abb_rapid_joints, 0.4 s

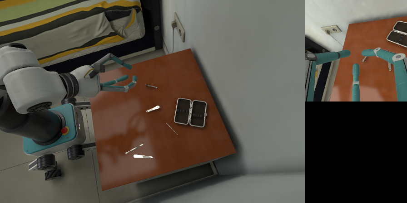R joints -9 -9 -5 124 11 -71 122, 530 -102 196, 66 34 -67, -27 -73 -63, 29, tips 0 -21 200, 18 10 200, -18 10 200. Torso joints 392. Base. Camera 557 -441 702, 3 40 -92, 95 -30 -10
MoveAbsJ [-8.8,-8.6,-5.4,123.8,11.0,-71.2,121.6], vmax, fine, tool0;
g_MoveTo 29.3;
Set_thumb [0.0,-20.9,199.6];
Set_index [18.4,10.3,199.6];
Set_middle [-18.4,10.4,199.5];
Set_torso [392.0];
Set_base [0.0,0.0,0.0];

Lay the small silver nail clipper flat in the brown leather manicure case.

MoveAbsJ [-8.6,-8.7,-5.4,124.5,11.1,-70.9,121.4], vmax, fine, tool0;
Set_thumb [0.0,-20.8,199.6];
Set_index [18.7,10.4,199.7];
Set_middle [-18.8,10.4,199.6];
Set_torso [348.9];
